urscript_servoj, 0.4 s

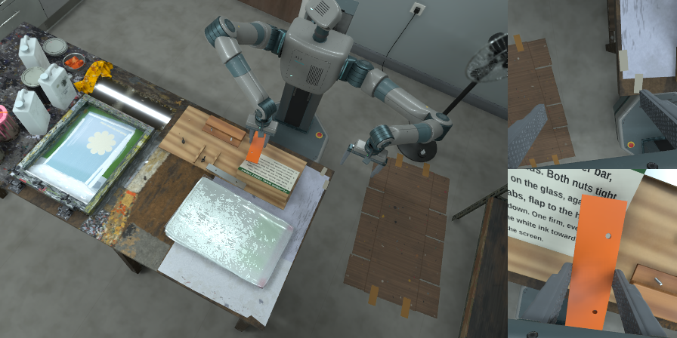R joints 130 17 -127 105 -55 63 59, 556 -67 117, 0 0 -100, 12 -99 0, 56. L joints 113 62 -90 109 -73 105 -131, 523 380 186, 0 0 -100, 0 -100 0, 128. Torso joints 546. Base. Camera 1447 122 1579, -46 -9 -88, -39 91 11
servoj([2.2691, 0.2978, -2.2165, 1.8285, -0.9547, 1.0916, 1.0381]) # right
rq_move(144) # right
servoj([1.9653, 1.0783, -1.5718, 1.8952, -1.2785, 1.8352, -2.2859]) # left
rq_move(0) # left
set_torso([0.546])
set_base([0.000, 0.000, 0.0000])

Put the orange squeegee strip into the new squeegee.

servoj([2.2424, 0.4036, -2.2394, 1.7764, -1.0005, 1.1506, 1.7712]) # right
rq_move(161) # right
servoj([1.9643, 1.0797, -1.5723, 1.8965, -1.2795, 1.8341, -2.2862]) # left
